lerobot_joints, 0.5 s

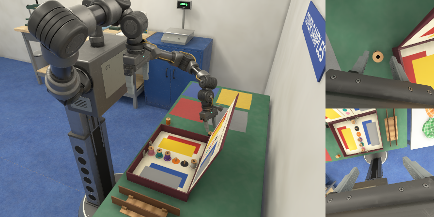R joints 144 30 -90 124 -84 54 -173, 343 -178 1362, 0 0 -100, 0 -100 0, 110. L joints 61 44 -78 91 -60 -24 -84, 574 280 881, 30 -17 -94, -49 -87 0, 53. Torso joints 841. Base. Camera 699 -841 1752, -30 77 -56, 93 37 0
{"right_j1.pos": 144.1, "right_j2.pos": 29.7, "right_j3.pos": -89.9, "right_j4.pos": 123.9, "right_j5.pos": -84.1, "right_j6.pos": 53.7, "right_j7.pos": -172.6, "right_grip.pos": 100, "left_j1.pos": 60.6, "left_j2.pos": 43.6, "left_j3.pos": -77.7, "left_j4.pos": 90.8, "left_j5.pos": -59.9, "left_j6.pos": -24.3, "left_j7.pos": -84.5, "left_grip.pos": 48, "t1.pos": 841.1, "forward.pos": 0.0, "left.pos": 0.0, "turn_left.pos": 0.0}

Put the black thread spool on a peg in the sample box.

{"right_j1.pos": 144.1, "right_j2.pos": 29.7, "right_j3.pos": -89.9, "right_j4.pos": 123.9, "right_j5.pos": -84.1, "right_j6.pos": 53.7, "right_j7.pos": -172.6, "right_grip.pos": 100, "left_j1.pos": 59.3, "left_j2.pos": 43.2, "left_j3.pos": -78.1, "left_j4.pos": 89.1, "left_j5.pos": -57.7, "left_j6.pos": -24.5, "left_j7.pos": -86.4, "left_grip.pos": 48, "t1.pos": 841.1, "forward.pos": 0.2, "left.pos": 0.0, "turn_left.pos": 0.0}
